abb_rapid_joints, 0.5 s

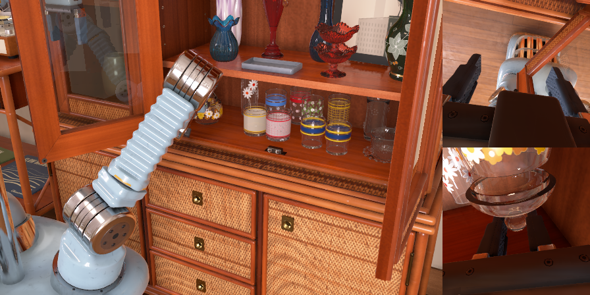R joints 14 27 31 124 -2 -62 145, 642 -97 746, 96 22 16, -21 98 -6, 29. L joints -35 13 -13 58 -17 115 15, 425 203 904, 0 0 -100, 0 -100 0, 94. Torso joints 197. Camera -570 -865 1190, 79 46 -41, 50 -87 -2
T_ROB_R: MoveAbsJ [13.6,27.2,30.6,123.5,-2.3,-61.7,144.9], vmax, fine, tool0;
T_ROB_R: g_MoveTo 29.1;
T_ROB_L: MoveAbsJ [-34.5,13.0,-13.2,58.5,-17.5,115.2,14.8], vmax, fine, tool0;
T_ROB_L: g_MoveTo 94.0;
Set_torso [196.7];

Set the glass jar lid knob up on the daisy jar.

T_ROB_R: MoveAbsJ [12.1,30.9,29.9,117.2,-0.9,-57.0,142.7], vmax, fine, tool0;
T_ROB_R: g_MoveTo 1.2;
T_ROB_L: MoveAbsJ [-34.5,13.0,-13.2,58.5,-17.4,115.2,14.8], vmax, fine, tool0;
